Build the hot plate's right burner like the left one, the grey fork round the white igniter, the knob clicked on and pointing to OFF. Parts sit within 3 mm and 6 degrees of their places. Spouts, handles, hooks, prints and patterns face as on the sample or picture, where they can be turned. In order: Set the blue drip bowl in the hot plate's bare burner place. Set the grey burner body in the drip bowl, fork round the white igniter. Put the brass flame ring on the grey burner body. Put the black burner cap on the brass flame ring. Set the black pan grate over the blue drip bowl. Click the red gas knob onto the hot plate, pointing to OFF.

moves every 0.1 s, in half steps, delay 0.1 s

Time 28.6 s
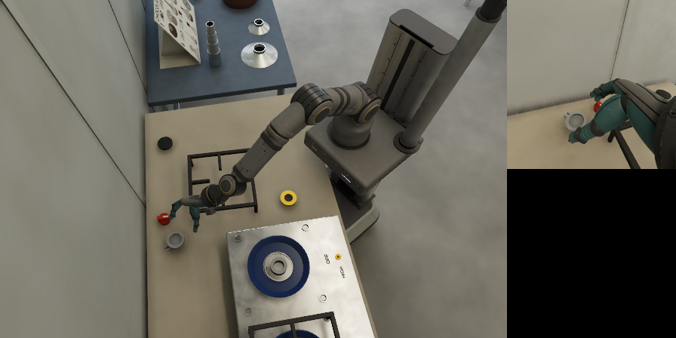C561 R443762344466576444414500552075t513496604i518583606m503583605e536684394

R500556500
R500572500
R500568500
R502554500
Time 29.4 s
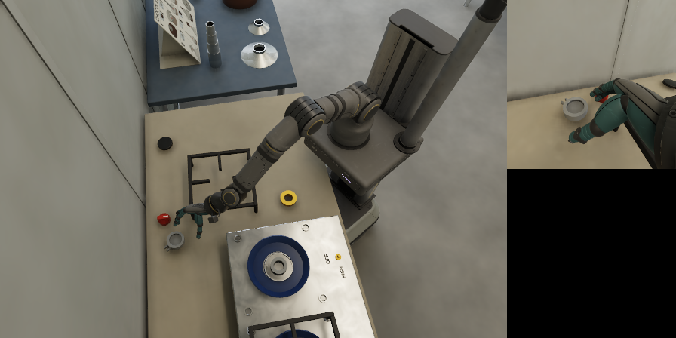C561 R444777344466576444414500552075t513496604i518583606m503583605e533692391

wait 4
R502500502
hold
hold
hold
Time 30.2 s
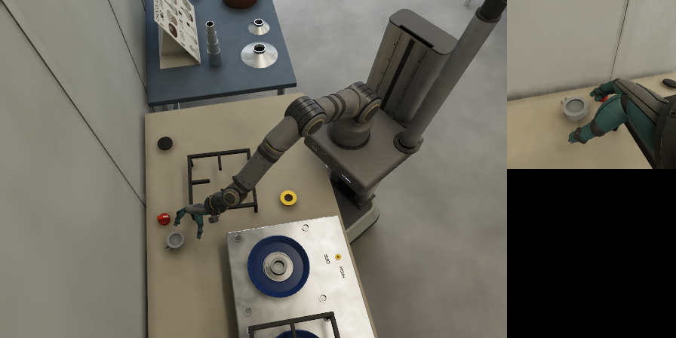C561 R444777344466576444414500552075t513496604i518583606m503583605e533692391

R486506495
R471514490
R455522485
R449528484
R455530483
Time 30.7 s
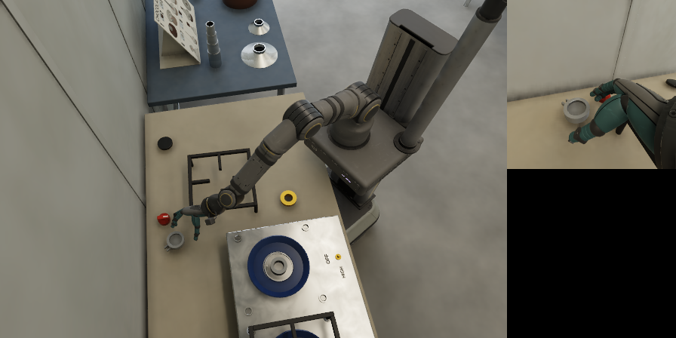C561 R440779342466576444414500552075t513496604i518583606m503583605e531696390

R467532486t500504500i499498500m500497500
R479530486t500506500i499496500m500495500
R487528487m500495500
R493520491i500497500
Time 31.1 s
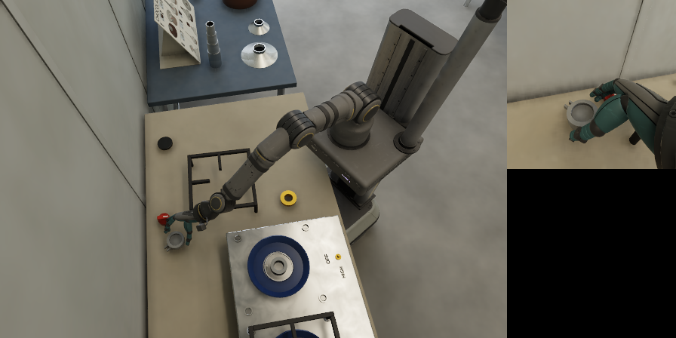C561 R434784340466576444414500552069t513499604i518581606m503581605e528706390

Rt500503500i500499500
Rt499500500i500498500m500499500
R500500500t500504500m500497500
Rt500506500i500497500m500495500
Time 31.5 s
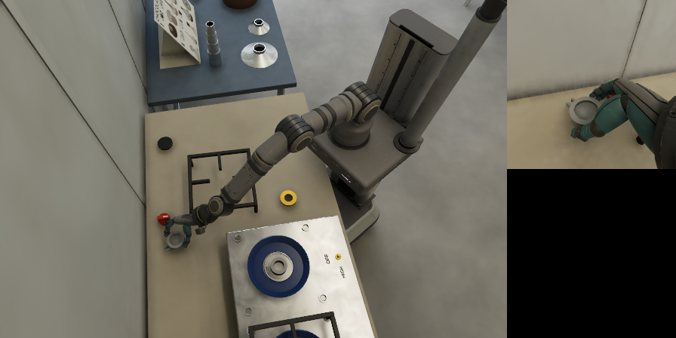C561 R433787339466576444414500552063t513502604i517578606m503578605e527710389

Ri500497500m500495500
Rt500505500i500497500m500495500
Rt499500500i500497500m501500500
Ri500497500
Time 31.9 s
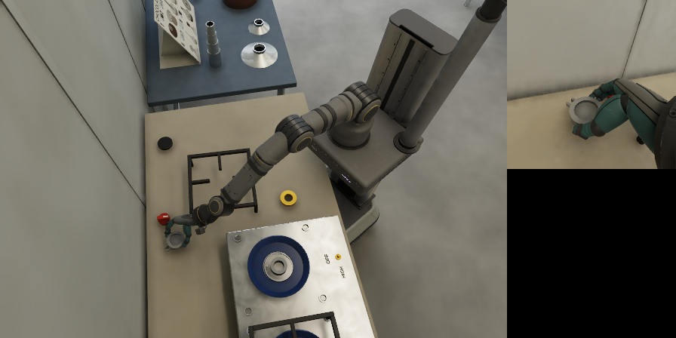C561 R433787339466576444414500552055t513507604i517575606m503573605e527710389

Ri500497500
Rt500506500i500499500m500498500
Rt501516499i500493500m499495500
Rt502525497i500487499m500492499
Rt502525496i500484499m500491499
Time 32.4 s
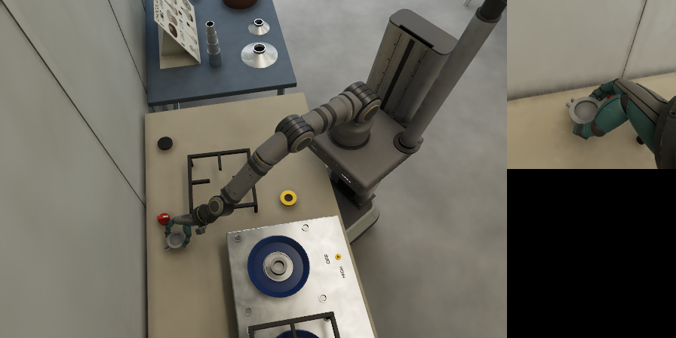C561 R433787339466576444414500552053t513508604i517574606m504574605e527710389

Rt502525495i500483498m500489498
hold
hold
hold
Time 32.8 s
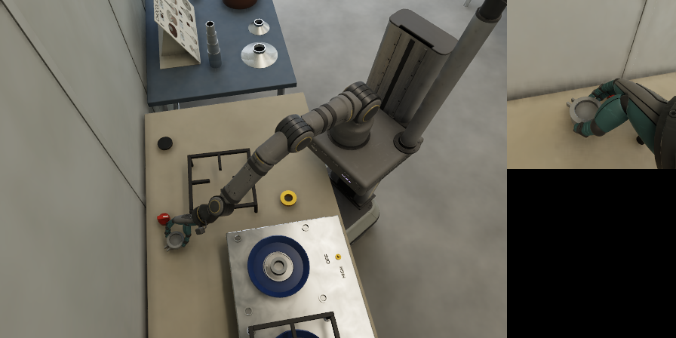C561 R433787339466576444414500552051t513509604i518572605m504573605e527710389

hold
R502482500
R506464498500502500500
R518442495500504500500
R539430489500508500500
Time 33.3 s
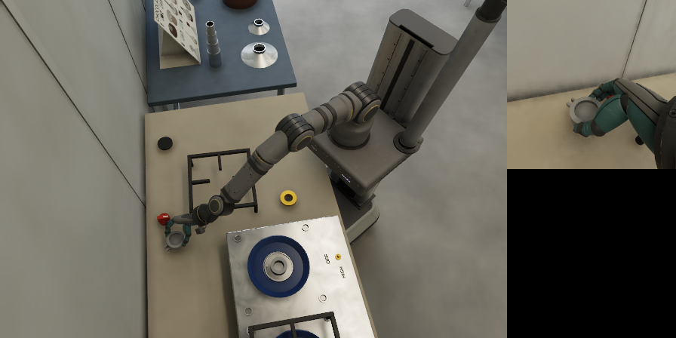C561 R433785338466576444414500552051t513509604i518572605m503573605e527708389

R570428479500514500500e547418481
R596430471500520500500
R615434466500524500500
R623434465500526500500
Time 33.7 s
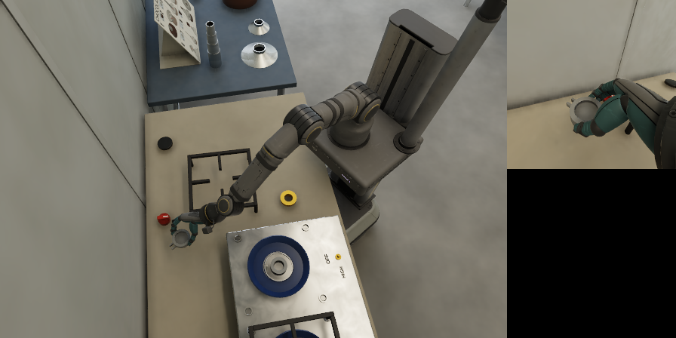C561 R443774335462576446418500557051t513509604i518572605m503573605e534696387

R625438463500526498500
R627440463502526498500
R627442461502526498500
R629444461500526500500t500525495m501490499
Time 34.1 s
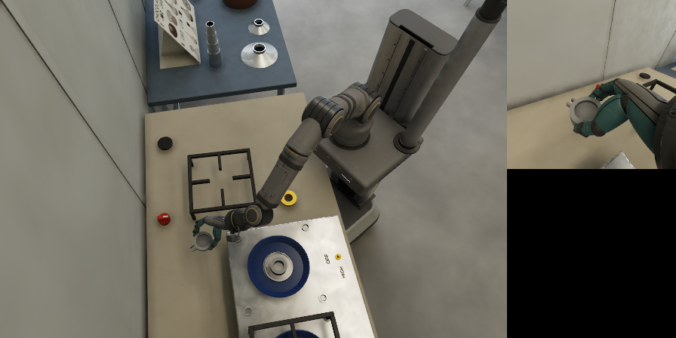C561 R462763329455576452427500569051t513509604i518572605m503573605e544684385

R631448461500526500500
R631450461500526500500
R631450459500526498500
R631454459500528498500
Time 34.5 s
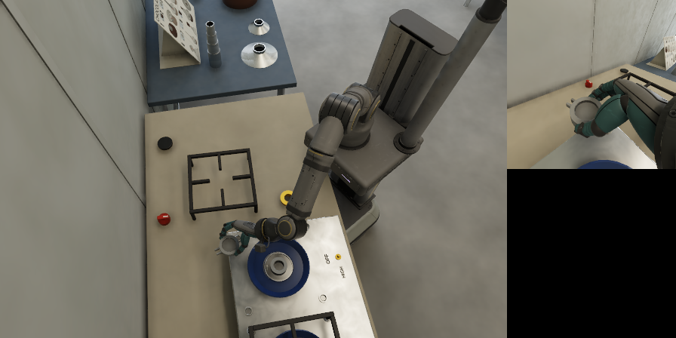C561 R483754323449575459438500578051t511509604i518572605m504573605e553679382

R633466460500528498500
R633480460500528500500t503525496i499484499
R617504464502524500500
R596524471502520500500
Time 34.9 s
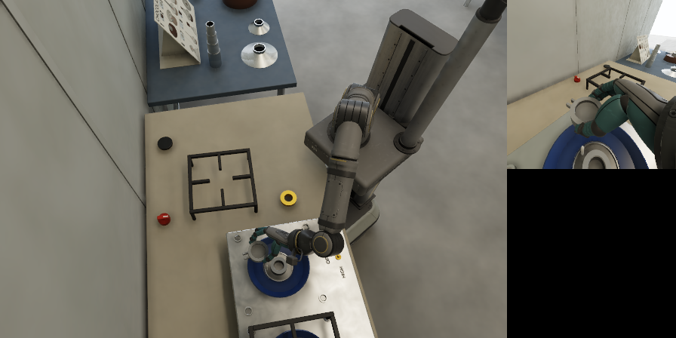C561 R504748316443576468451500587051t511509604i518572605m504573605e561680378

R562538480500514500500t504526495
R535542490
R514532497
hold
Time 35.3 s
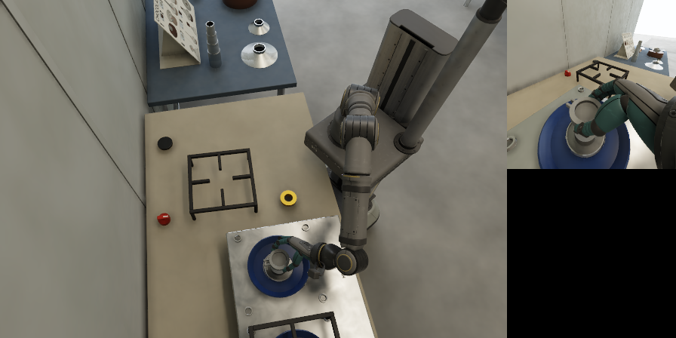C561 R517753312440576473459500591051t512509605i518572606m504573605e565686372

hold
hold
R498500502
hold
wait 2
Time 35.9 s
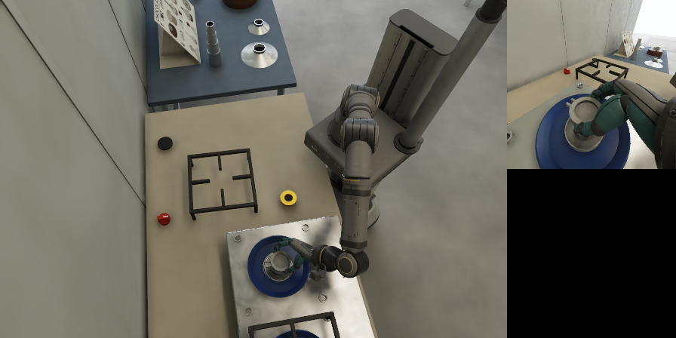C561 R518756311440576473459500591051t513509605i518572606m504573605e565688371

hold
R498498502
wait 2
R496500504
R496504504500500498500
R494510504
R494512502
R496514502
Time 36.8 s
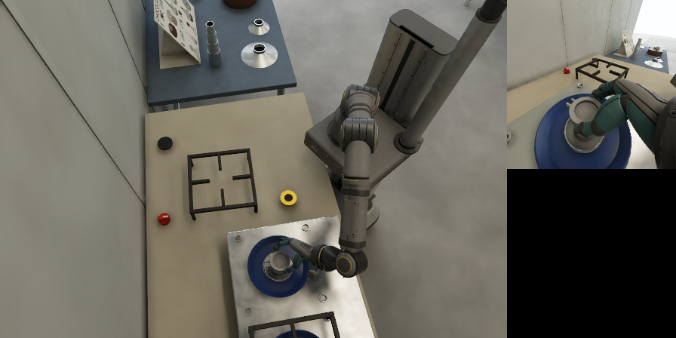C561 R517756312441576473459500591051t513509605i518572606m504573605e564688371

R498512502
R500512502
R500512502
R498514502
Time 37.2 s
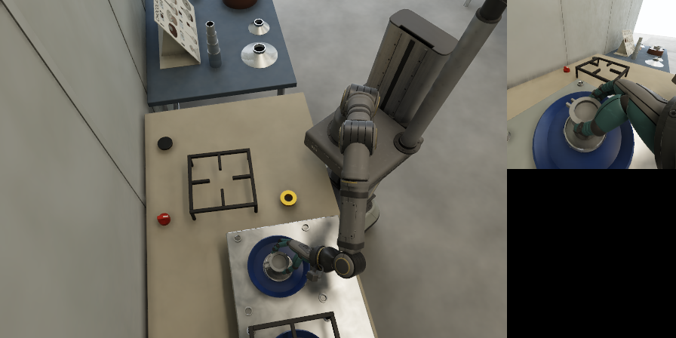C561 R517759312441576473459500591051t513509605i518572606m504573605e564689370

R498514502
R498514502
R498514502
R498514502
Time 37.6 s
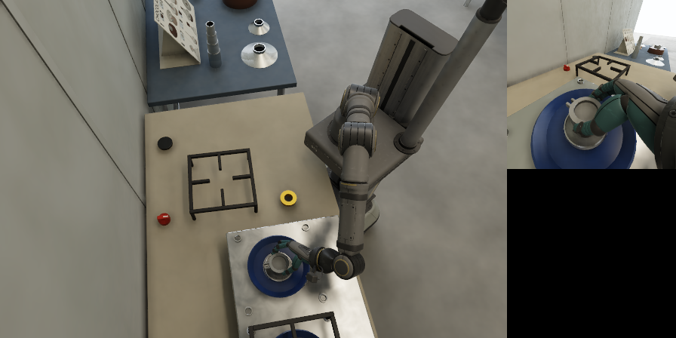C561 R517761312441576473459500591051t514509605i518572606m504572605e564690370

R498512502
R500512502
hold
hold
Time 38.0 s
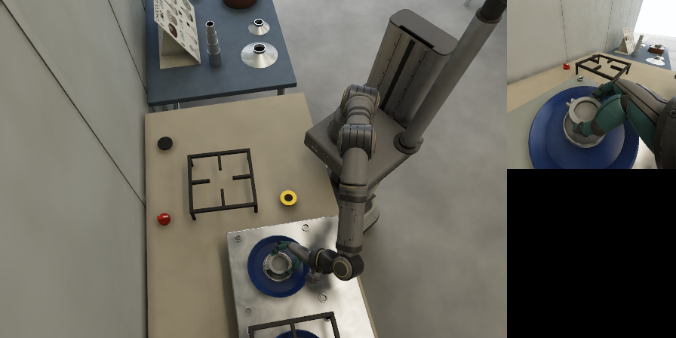C561 R517764312441576473459500591051t514509605i518572606m504572605e564692369

R498502502
R498502502
hold
hold
R498500502t500516498i499491499m500494499
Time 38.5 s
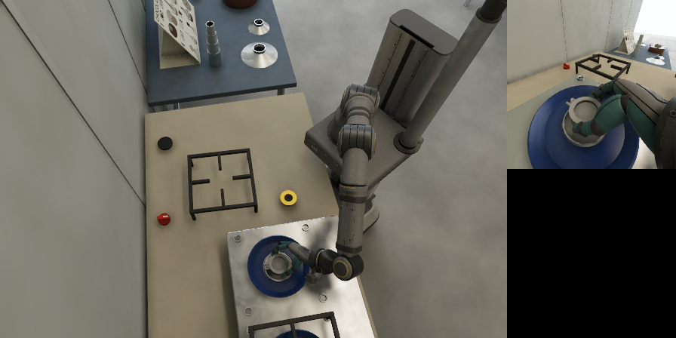C561 R517764312441576473459500591051t515509605i518572606m504572605e564692369

R498498502t500503500i500498500m500499500
Rt500499500i500501500m500501500
Rt500499500i500501500m500502500
Rt500499500i500502500m500502500
Rt500499500i500502500m500502500
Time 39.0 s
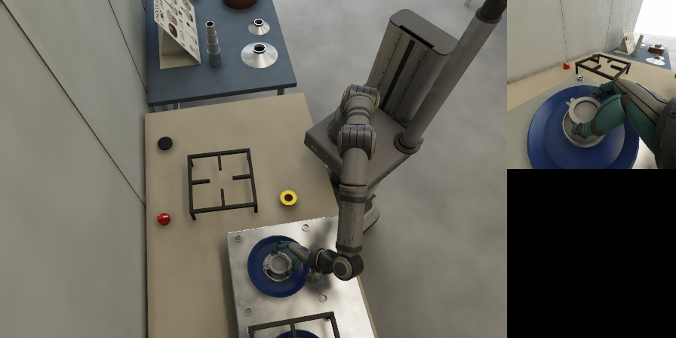C561 R517764312441576473459500591055t514506605i518574605m504574605e564692369

R498496502t500492500i500507500m500506500
R498494502t499491500i500507500m500506500
Rt499494500i500504500m500503500
Rt499498500i500500499m499501500
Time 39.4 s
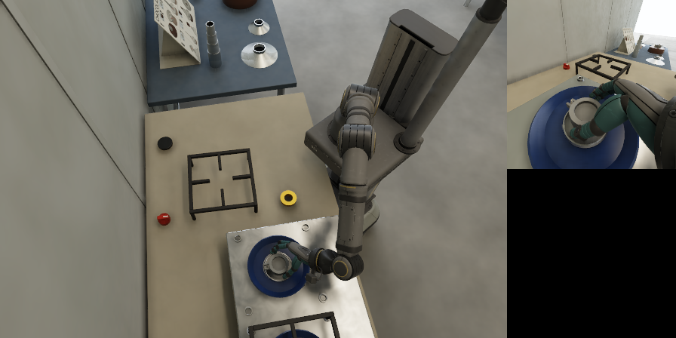C561 R517764312441576473459500591069t514499605i518580606m504580605e564692369

Rt499501500i500499500
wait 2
R500482502
R500466506
R505450520500500498500
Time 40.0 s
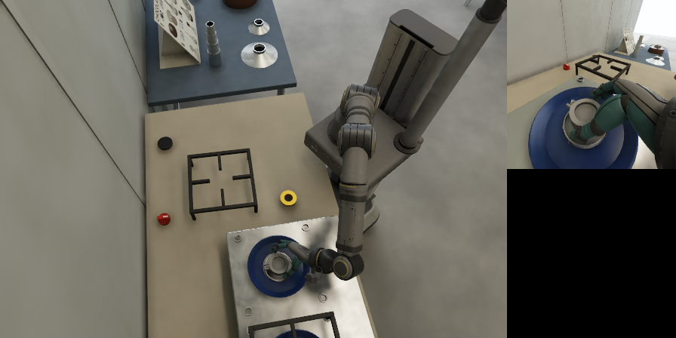C561 R517762312441576473459500591068t513499605i518580606m503580605e564691369

R511444543500502494500t500497500i500502500m500502500e509438537
R523460574503502492500
R531484600505504490500
R536508617507504488500
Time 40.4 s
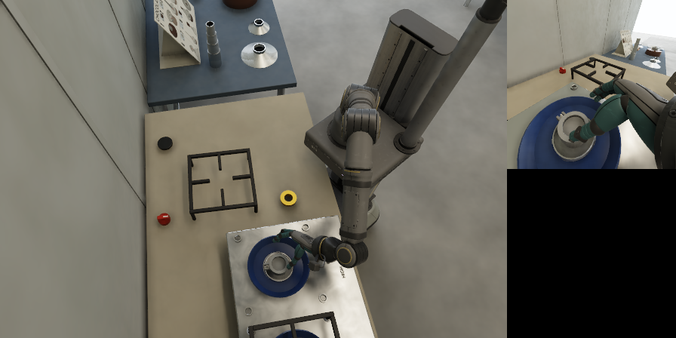C561 R519755319443578474460501591073t513496605i518582605m503581605e565682374

R535522625507506486500
R535530625507506486500
R537534625507506486500
R537536625507506486500
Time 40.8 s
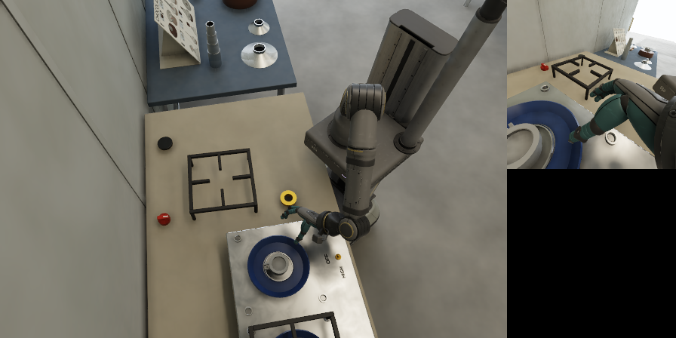C561 R526758339448582478462501592073t513496605i518582605m503582605e566671384

R537540623507506486500
R536550617507506486500
R532562611505506488500
R529568598505504490500
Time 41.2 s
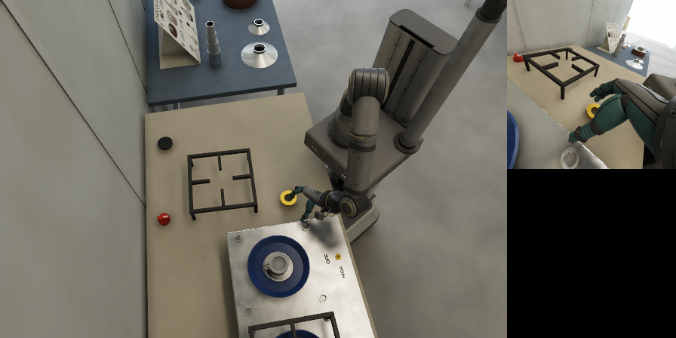C561 R533766359453587482465500594073t513496605i518582605m503582605e568666392

R524568584505504490500
R519558564
R513544545502502494500
R506526527
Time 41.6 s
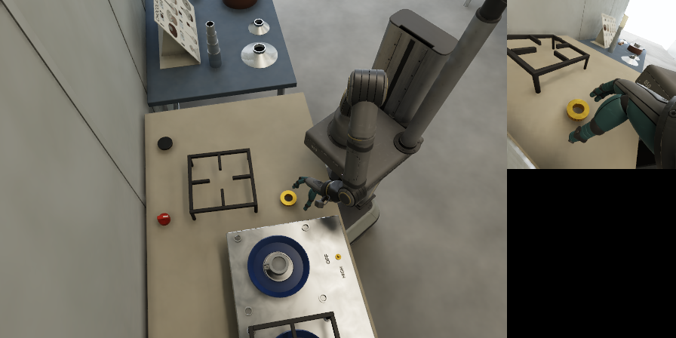C561 R537776372457589485466500594073t513496605i518582605m503582605e567666391

hold
hold
hold
hold
R488510505
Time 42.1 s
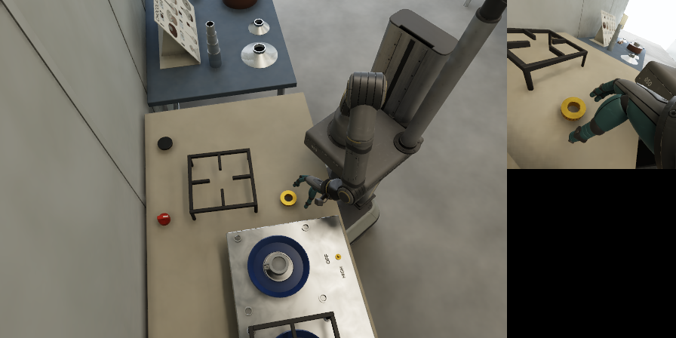C561 R538779374458589485467500594073t513496605i518582605m503582605e567667390

R477522512
R463534517
R456542521
R461542515
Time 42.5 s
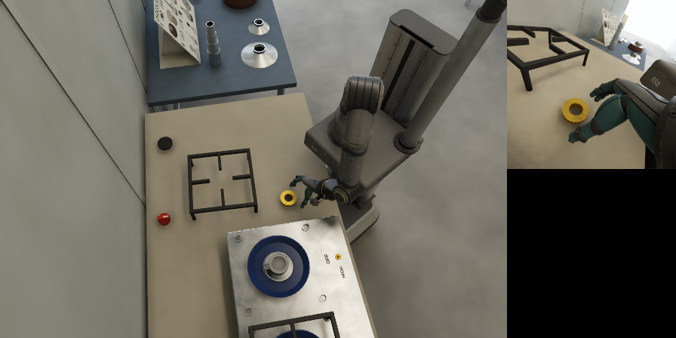C561 R534783376458589485467500594073t513496605i518582605m503582605e565669388

R471540510t500502500i500498500m500497500
R480534505t500504500i500496500m500495500
R486532501t500504500i500496500
Rt500504500i500496500m500497500
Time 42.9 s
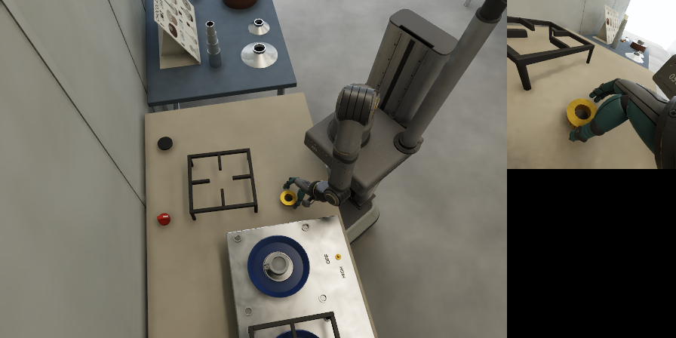C561 R530789378458589485467500594067t513499605i518579606m503578605e561673384

Rt500501500i500499500m500499500
R498504500t500508501i500495501m500497500
Rt500503500i500497500m500497500
Ri500497500m500495500
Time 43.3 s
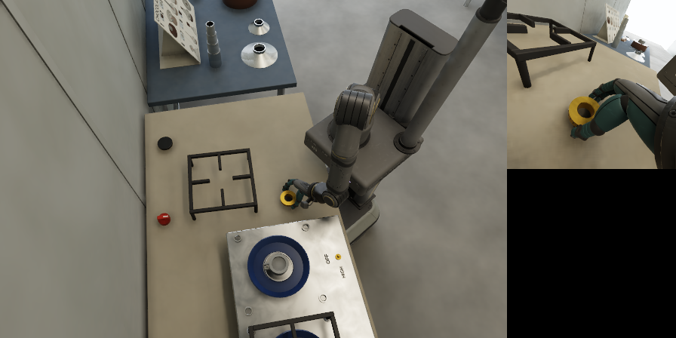C561 R529791378458589485467500594059t513504605i518575606m503576605e560676382

Rt499500499m500495500
Rt499502500i500497500m500495500
Rt500503500m500495500
Rt500504500i500497500m500501500
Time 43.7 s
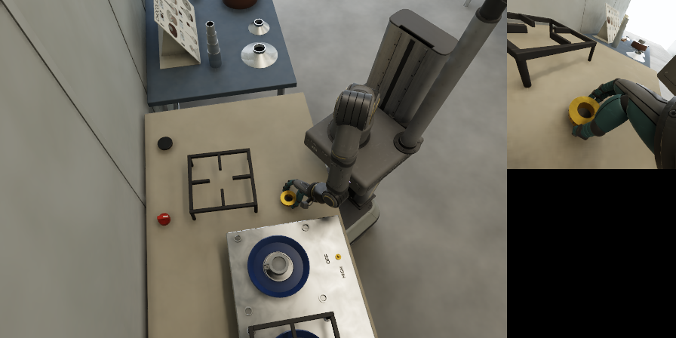C561 R529791377458589485467500594054t513505605i518573606m503571605e560676382

Ri500499500m500499500
Rt501513499i500494499m500496499
Rt501520498i500488499m500492498
Rt501520498
Rt501521497i499486499m501490499
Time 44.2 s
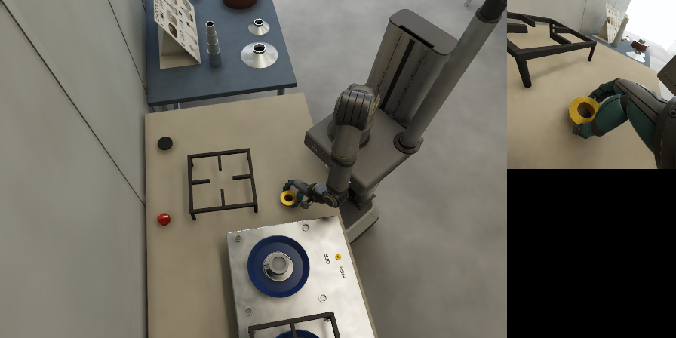C561 R529792377458589485467500594051t513507605i518572605m503570605e560676382

hold
Rt501521497
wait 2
R498482500
R498464498
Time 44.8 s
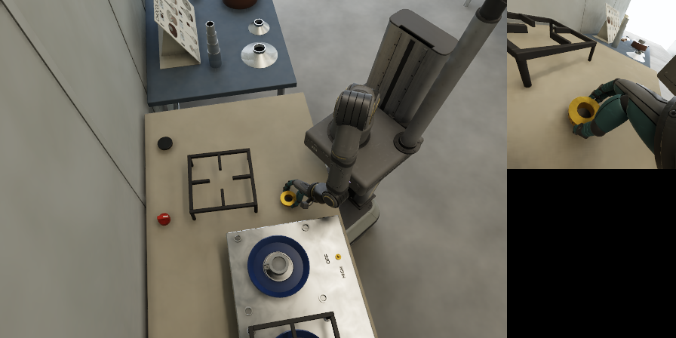C561 R529791377458589485467500594050t513507605i518571605m503569605e560676382

R497442490500498500500
R495426480500494500500
R491414459500488500500
R488408441500484500500
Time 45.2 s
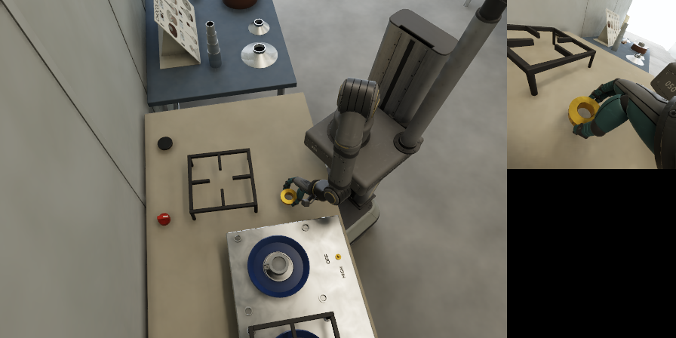C561 R529782375458589484465500594050t513507605i518571605m503569606e562670387

R486404423500480500500
R484404413500476500500
R483410405500474500500
R479420396500472500500
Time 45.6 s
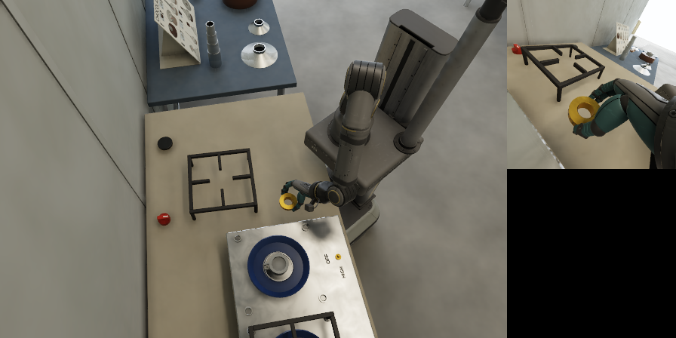C561 R526767362461590480454500589050t513507605i518571605m503569606e566664395

R478430388500470500500
R478438384500468500500
R479446380500468500500
R477454378500466500500
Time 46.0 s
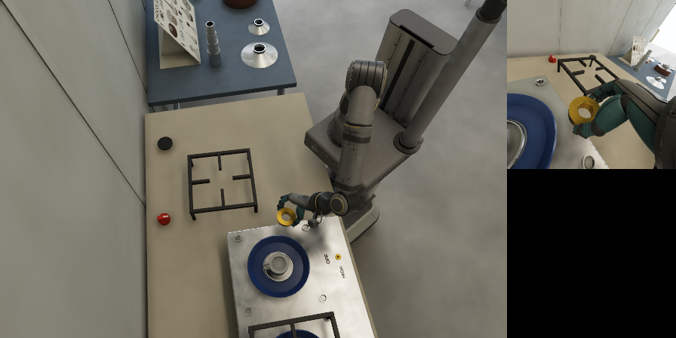C561 R523756344465590474440500580050t513507605i518571605m503569606e567664396

R477466374498466502500
R477480376498466502500
R478498388498468502500
R481514406498474500500
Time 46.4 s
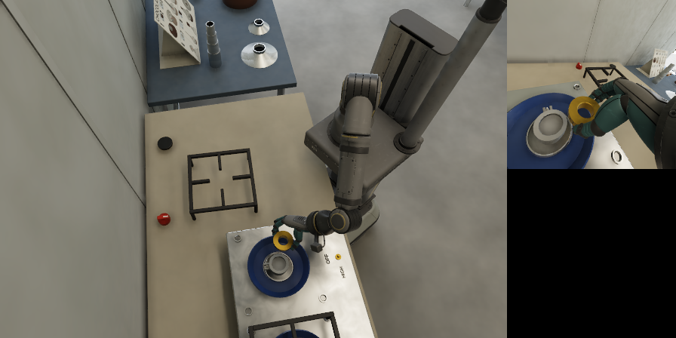C561 R519751323470590468426500567050t513507605i518571605m503569606e564668390

R487528437498482500500
R493534463498488500500
R495528486
hold
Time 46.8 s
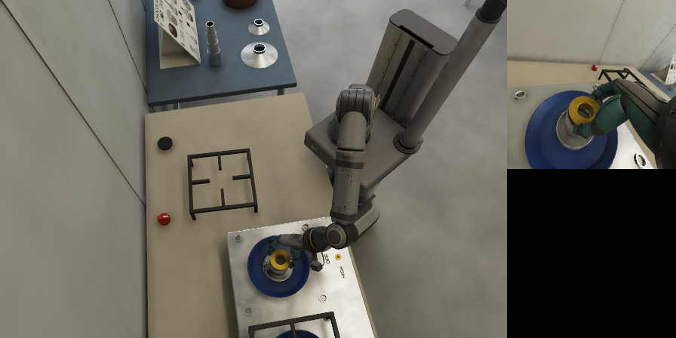C561 R517755312474590465419500559050t513507605i518571605m503569606e561674383

hold
R500500502
hold
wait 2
R498504502502500498500
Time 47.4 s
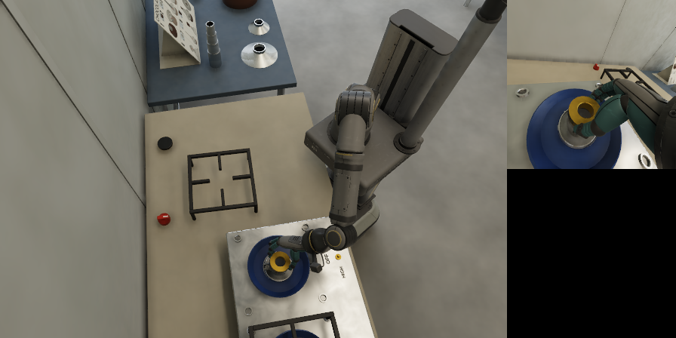C561 R517757312474590464419500558050t513507605i518571605m503569606e561675382

R498508504502500496500
R498512504502500494500
R498512504
R498510502
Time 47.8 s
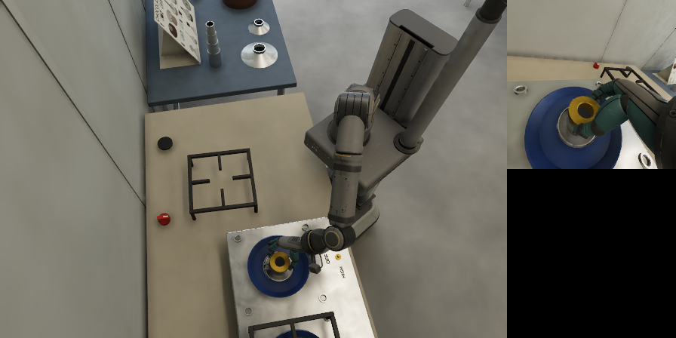C561 R517758312476591465419501558050t513507605i518571605m503569606e560676382

R498510502
R498510502
R500510502
hold
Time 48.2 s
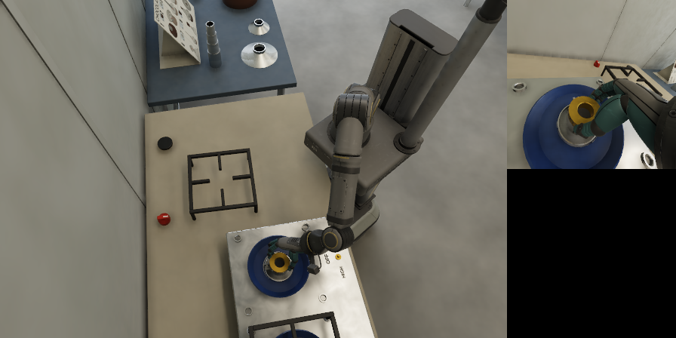C561 R517760312476591465419501559050t513507605i518571605m503569606e560677381

R500504502
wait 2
R500502500t500511499i500493499m500495499
R500500500t499500500i499500500m500500501
Rt500499500i500501500m500501500
R500498500500500500500t500499500i500502500m500502500
Rt500499500i500502500m500502500
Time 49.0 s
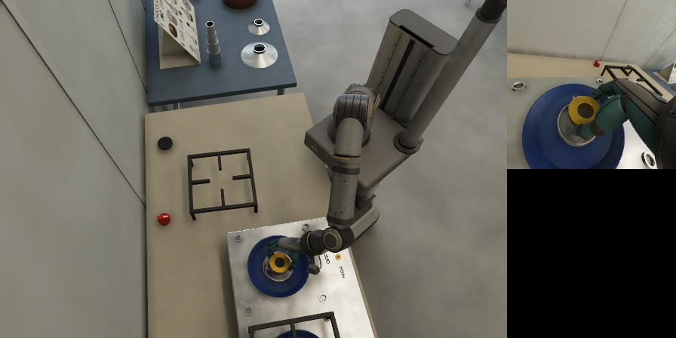C561 R517761312476591465419501559054t513505605i518572605m504571606e560677381

Ri500501500m500501500
R498498502t500494500i500506500m500508500
R498496502i500506500
Rt500496500i500504500
R498496502
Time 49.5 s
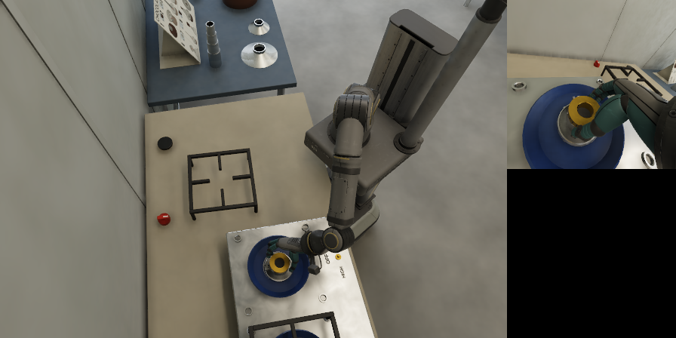C561 R517761312476591465419501559064t513501605i518578605m504577606e560677381

hold
hold
hold
R498482502
R493466508500502500500
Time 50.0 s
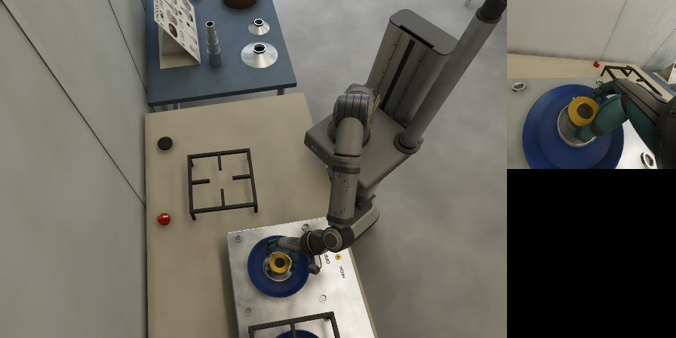C561 R517760312476591465419501559067t513500605i518579605m504579606e560677381

R478454528500504500500
R458458551500508500500t500497500i500503500m500503500
R436472578498512502500i500504500
R423488595498514502500t500497500
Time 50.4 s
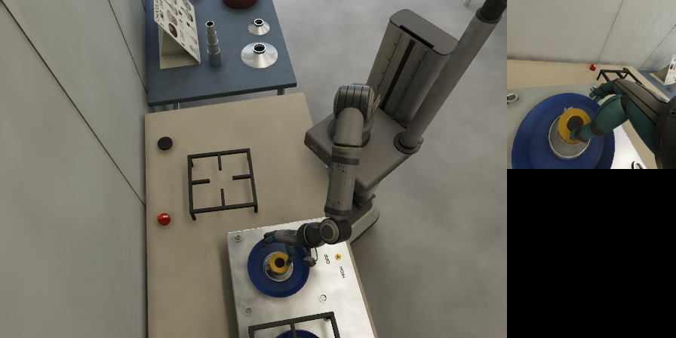C561 R513754317475591466420501561070t513498605i518581605m503581606e560673385

R416504606498514502500e495470544
R414512608498514502500
R414516610498516502500
R412518610498516502500
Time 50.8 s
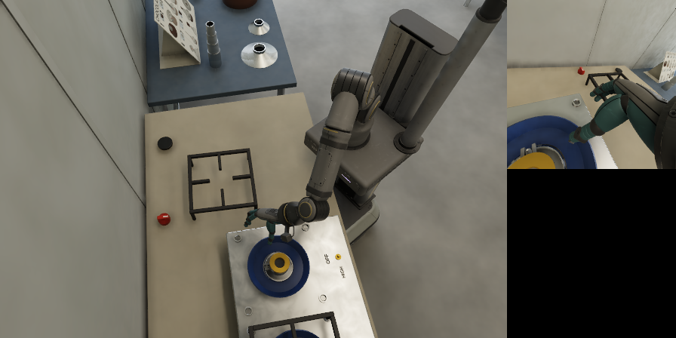C561 R500754334471590466425501567074t513496605i518583605m503582606e559668393

R412520610498516502500
R414520610498516502500
R414520608498516504500
R414518608498516504500
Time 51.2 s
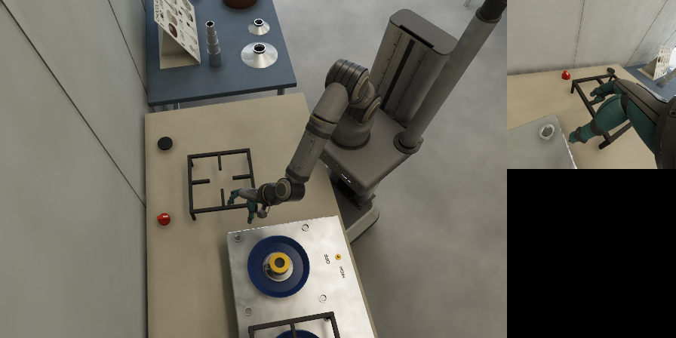C561 R485757353467589468432501573074t513496605i518583605m503582606e556666398

R414520608500516502500
R414520608500516502500
R414520608500516502500
R414520608498516504500
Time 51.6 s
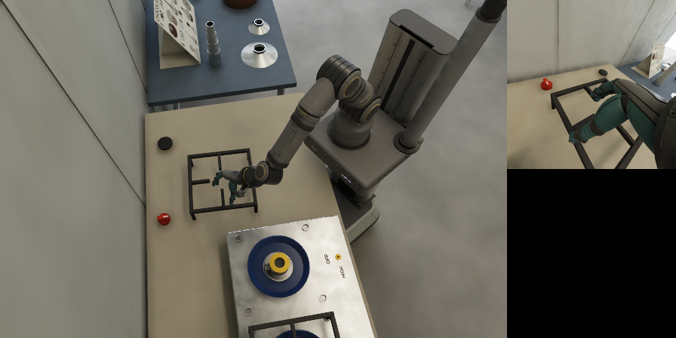C561 R471761370463588471439501579074t513496605i518583605m503582606e552667401

R414518608498516504500
R414518610498516504500
R414518610498516504500
R414520608500514504500
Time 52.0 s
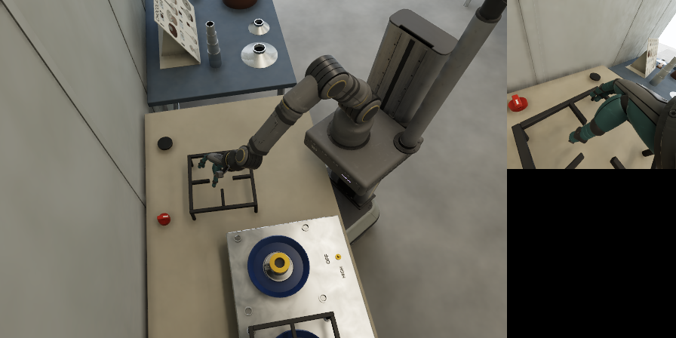C561 R457764389459587473446501584074t513496605i518583605m503582606e545670404

R414520608500514504500
R414520608500514504500
R416520608498516504500
R416520608498516504500
